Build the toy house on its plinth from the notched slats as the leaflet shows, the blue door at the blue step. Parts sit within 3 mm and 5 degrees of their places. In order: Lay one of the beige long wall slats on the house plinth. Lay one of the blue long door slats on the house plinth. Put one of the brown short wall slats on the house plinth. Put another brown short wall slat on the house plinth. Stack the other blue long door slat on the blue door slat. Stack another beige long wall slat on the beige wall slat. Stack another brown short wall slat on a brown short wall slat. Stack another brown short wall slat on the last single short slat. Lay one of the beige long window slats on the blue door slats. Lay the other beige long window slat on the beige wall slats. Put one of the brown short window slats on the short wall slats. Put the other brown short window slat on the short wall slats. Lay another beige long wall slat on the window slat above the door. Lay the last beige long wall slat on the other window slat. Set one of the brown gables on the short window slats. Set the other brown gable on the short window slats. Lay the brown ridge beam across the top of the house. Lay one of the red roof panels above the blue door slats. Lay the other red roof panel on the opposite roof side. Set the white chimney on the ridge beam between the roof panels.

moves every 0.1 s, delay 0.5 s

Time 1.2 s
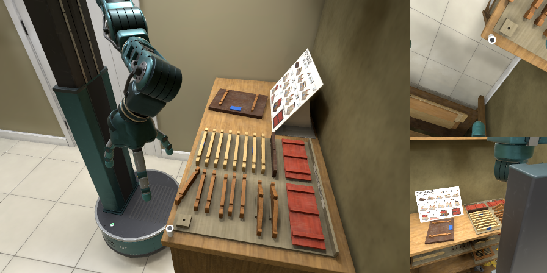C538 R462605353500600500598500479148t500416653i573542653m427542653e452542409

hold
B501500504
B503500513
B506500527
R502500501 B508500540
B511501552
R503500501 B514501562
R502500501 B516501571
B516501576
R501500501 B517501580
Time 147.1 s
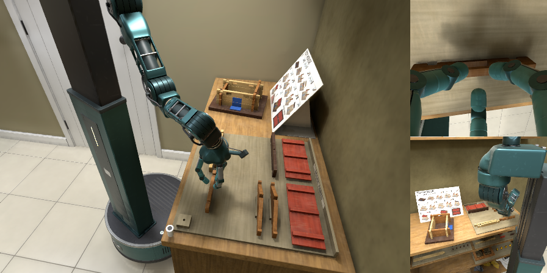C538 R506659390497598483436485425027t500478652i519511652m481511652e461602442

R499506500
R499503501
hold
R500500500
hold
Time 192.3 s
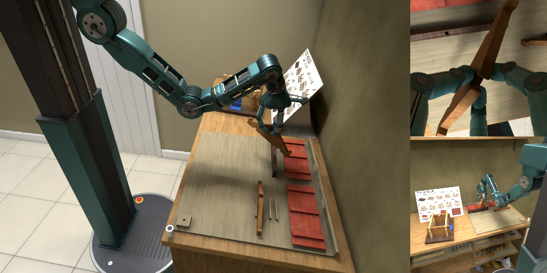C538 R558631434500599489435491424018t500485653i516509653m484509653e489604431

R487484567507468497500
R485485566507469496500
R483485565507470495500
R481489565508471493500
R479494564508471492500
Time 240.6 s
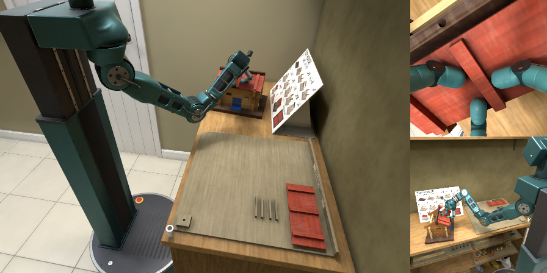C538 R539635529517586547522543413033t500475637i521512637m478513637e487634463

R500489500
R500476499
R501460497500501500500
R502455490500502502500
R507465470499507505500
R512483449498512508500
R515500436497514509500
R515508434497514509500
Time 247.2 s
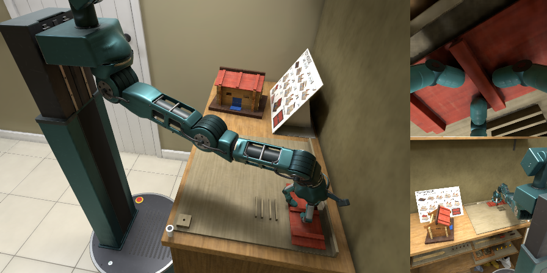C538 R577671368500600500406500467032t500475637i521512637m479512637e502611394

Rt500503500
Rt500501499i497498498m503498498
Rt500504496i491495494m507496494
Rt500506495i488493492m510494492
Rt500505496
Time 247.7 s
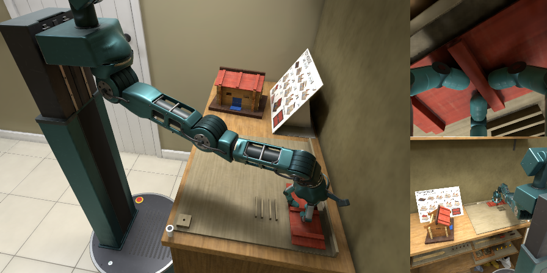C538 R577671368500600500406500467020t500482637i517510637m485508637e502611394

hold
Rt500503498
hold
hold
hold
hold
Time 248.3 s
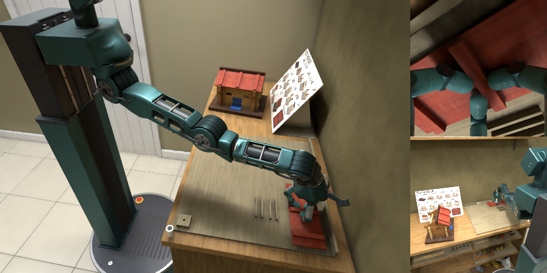C538 R577671368500600501406500467016t500485634i517510636m488507635e502611394

R500499500
hold
hold
R500499500
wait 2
R500496500
R500492500
R500487500499500500500
R499483500
R499482500t500504497i487492491m509495493
R500484500t500505497i485492490m510494492
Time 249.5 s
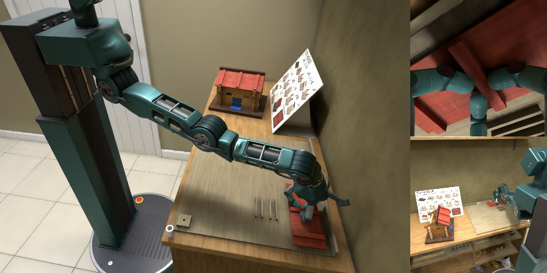C538 R577670368500600501406500467015t500486634i517510636m488507635e502611394

R500491500t500506496i484491489m511493491
hold
hold
Rt500504497
R500499500i484491489
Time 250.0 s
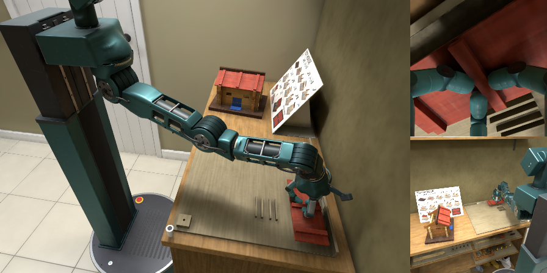C538 R577663368500600500406500467015t500486634i517510636m488507635e502611394

R500496500m510494492
R500492500e500494500
R500486500e500488500
R500481500i485491490e500483500
R499477501e500481500
R499476501e500479500
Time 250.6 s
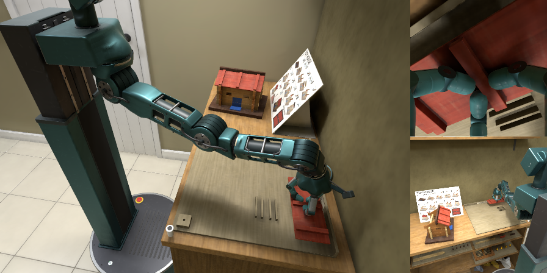C538 R577662368500600500406500467014t500487634i518510637m489506635e502610394

R500475500t500503497m509495492e500476500
R500477500e500478499
R500479500e500480500
R500482500e500481500
R500482500e500481500
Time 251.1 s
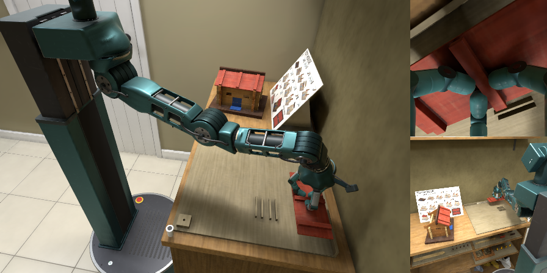C538 R577653368500600500406500467014t500487634i518510637m489506635e502602394

R500481500e500481500
R500480500m510494492e500481500
R500481500e500482500
R500483500e499483500
R500482500e499483500
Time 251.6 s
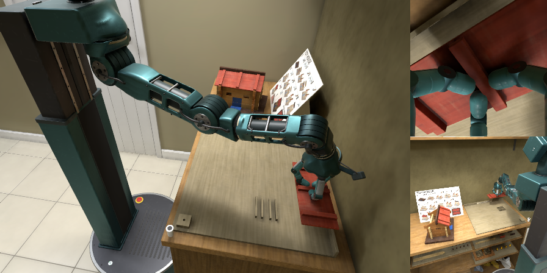C538 R577642368500600500406500467014t500487633i518510637m489506635e502591394

R500483501e499483500
R500481500e499482500
R499481500e500482500
R499480500e499481500
R500479500e500478500
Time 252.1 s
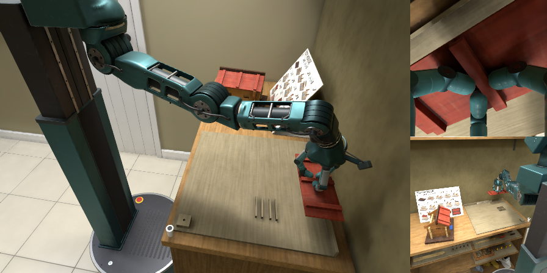C538 R577633368500600500406500467014t500487633i518510637m489506635e502582394

R500479500e500479500
R500478500e500479500
R500480501e500480500
R500479500e500479500
R500479500e500480500
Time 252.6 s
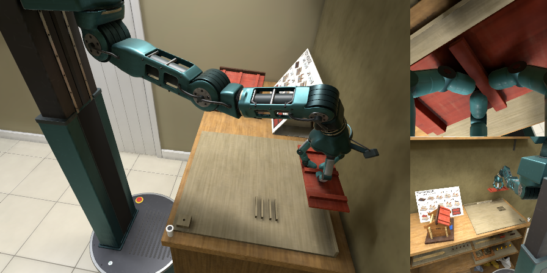C538 R576623368500600500406500467014t500487633i518510637m489506635e502572394

R500481500e500482500
R500483500e500483500
R500485500e499484500
R500489500e499485500
R499495501e499492500
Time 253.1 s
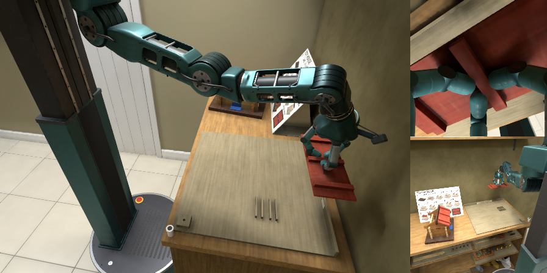C538 R577612368500600500406500467014t500487633i518510637m489506635e502562394

hold
R500499500
hold
hold
R497494506500498499500
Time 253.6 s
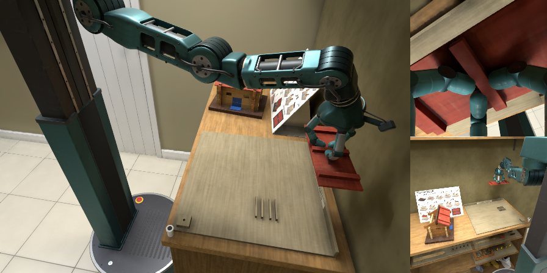C538 R577605368500600500406500467014t500487633i518510637m489506635e502554394

R492489513501496498500
R485489523501494498500
R480490530501492498500
R475493539501490497500
R473495543501488497500
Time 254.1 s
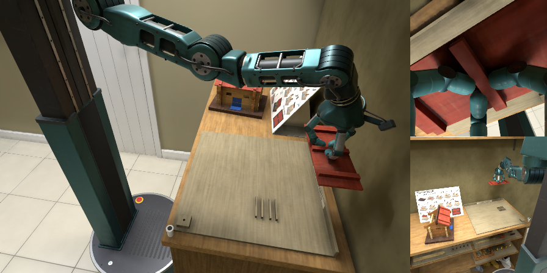C538 R576605368500600500406500466014t500487633i518510637m489506635e502556394

R471499545501487497500
R471499544501488497500
R471500544500488496500
R472500545500488496500
R472500545501487497500
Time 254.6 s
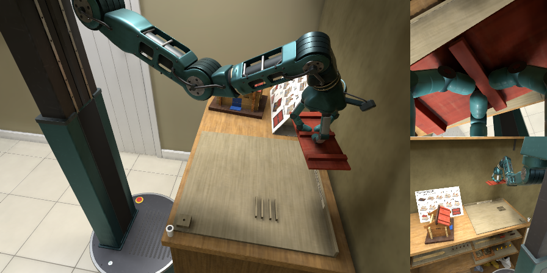C538 R567600383505600501411505454014t500487633i518510637m489506635e496577401

R472500545501488496500m509495492
R472500544501489494500
R471500544502490492500
R471500544502489492500
R471500544502489492500
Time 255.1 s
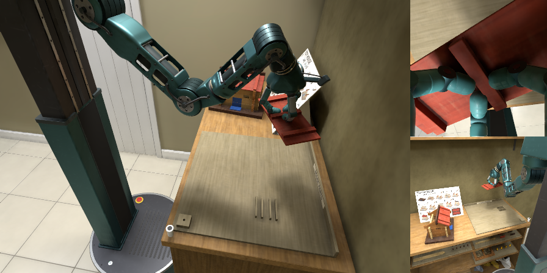C538 R553600405513599503424511436014t500487633i518510637m489506635e487592411

R472502544501489493500
R474504543500489495500
R477506539498488499500
R480507533496489502500
R487509523496492503500
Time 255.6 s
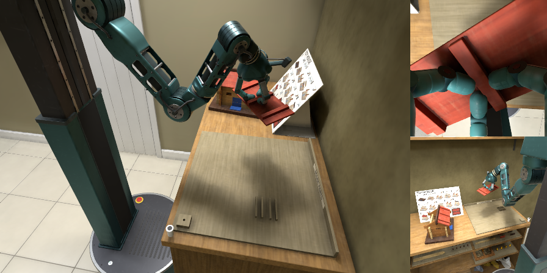C538 R538600428524597507440521423014t500487633i518510637m489506635e477604421

R492510514497495503500
R496506506
hold
hold
hold
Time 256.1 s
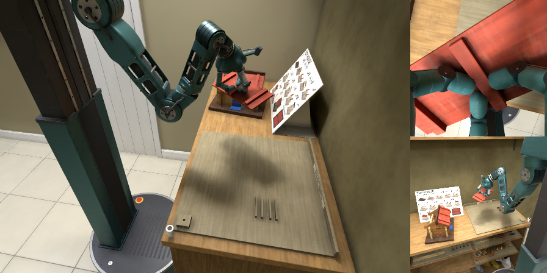C538 R526603447527596509457520412014t500487633i518510637m489506635e470609430

hold
B498500506
B494500515
B489500528
B484499539
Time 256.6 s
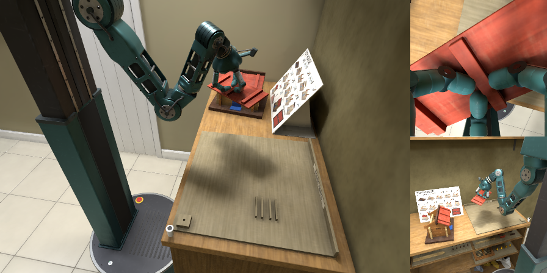C538 R524605450525596508459518411014t500487633i518510637m489506635e469609431

R498499502 B480499550
B476499558
B473498565
R499499500 B470498573
B468498577
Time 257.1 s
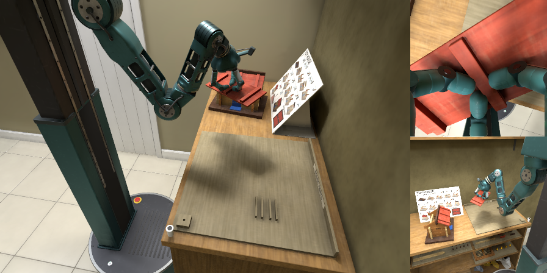C538 R521605456524597510464518409014t500487633i518510637m489506635e465609436

B466498580
R499499500 B466497583
R499499500500499499500 B466497585
B466497583
R501500499500500500500 B467497578
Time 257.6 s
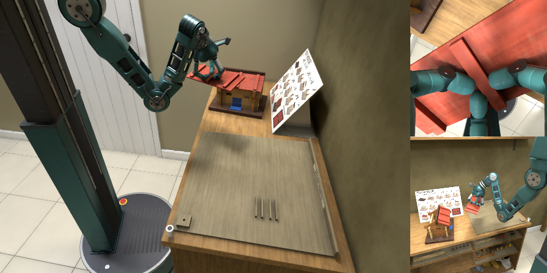C538 R500605482522597515485518403014t500487633i518510637m489506635e450609450

B469498573
B472498567
B475498561
B478498553
B482499542
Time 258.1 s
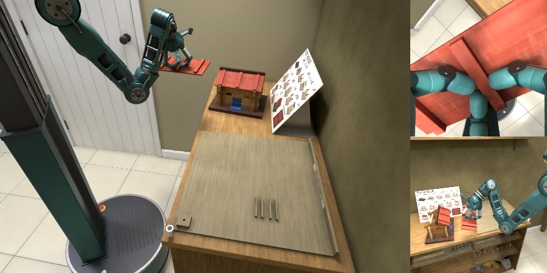C538 R465605507517596520516518403014t500487633i518510637m489506635e427609462

R501500499 B487499530
B492499520
B497499510
R502500500 B504499506
B514500509
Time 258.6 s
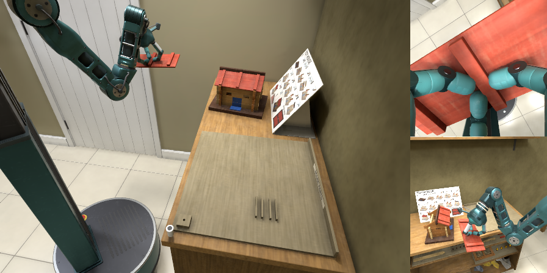C538 R435605519512596524536518409014t500487633i518510637m489506635e409609466

R502500501 B526500516
B537500524
B547501530
B555502536
R500501502 B562502539
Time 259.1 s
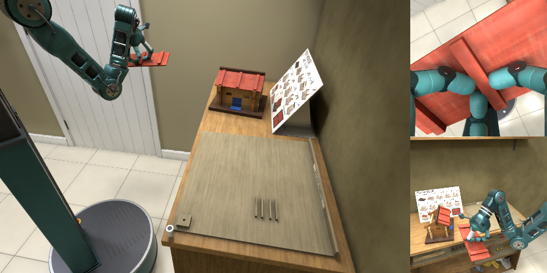C538 R429605520511596524541518410014t500487633i518510637m489506635e407609467

B566502540
B569503542
B571503544
B570503542
B568503540
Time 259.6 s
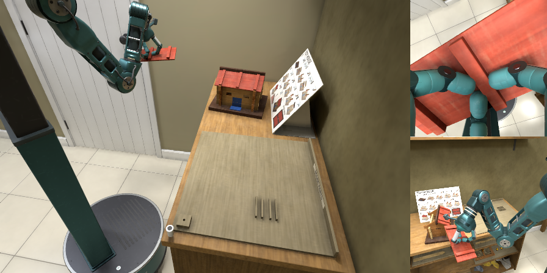C538 R437605541508596525549518415014t500487633i518510637m489506635e421609488

B562503537
B556502532
B547502526
R499498498 B538501521
B527501515
